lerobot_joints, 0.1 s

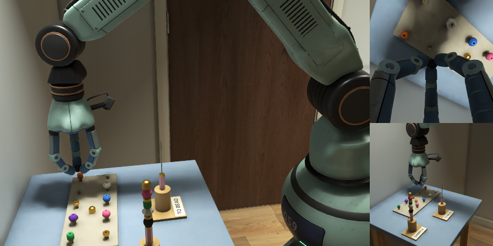R joints 17 24 90 4 54 -105, 492 -151 76, 1 -1 -100, 7 100 0, 10, tips 0 -13 146, 12 7 146, -11 6 146. Torso joints 165. Camera 515 535 434, -33 -87 -38, -93 36 0
{"j1.pos": 16.8, "j2.pos": 24.2, "j3.pos": 90.5, "j4.pos": 3.7, "j5.pos": 54.3, "j6.pos": -104.6, "grip.pos": 7, "thumb_x.pos": 0.0, "thumb_y.pos": -12.6, "thumb_z.pos": 146.1, "index_x.pos": 12.0, "index_y.pos": 6.9, "index_z.pos": 146.1, "middle_x.pos": -11.4, "middle_y.pos": 6.4, "middle_z.pos": 145.9, "t1.pos": 164.9}

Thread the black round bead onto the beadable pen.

{"j1.pos": 16.4, "j2.pos": 18.1, "j3.pos": 91.8, "j4.pos": 3.4, "j5.pos": 59.2, "j6.pos": -103.7, "grip.pos": 0, "thumb_x.pos": 0.0, "thumb_y.pos": -7.4, "thumb_z.pos": 143.5, "index_x.pos": 5.4, "index_y.pos": 3.0, "index_z.pos": 142.5, "middle_x.pos": -5.2, "middle_y.pos": 2.9, "middle_z.pos": 142.5, "t1.pos": 164.9}
